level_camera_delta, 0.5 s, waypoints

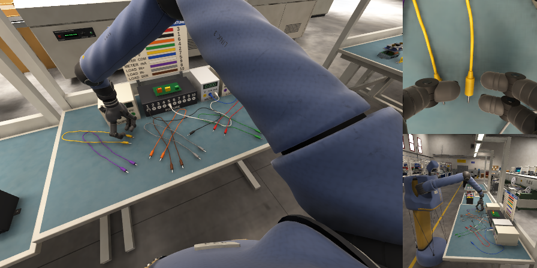R -397 614 556, 4 100 -8, 32 6 95, 22, tips 0 -23 159, 15 22 160, -15 22 160. Base. Head -15 48. Camera 643, 0 75 67, 100 0 0

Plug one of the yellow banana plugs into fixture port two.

R500528500500501500501t500500500i500500500m500501500 B500500500
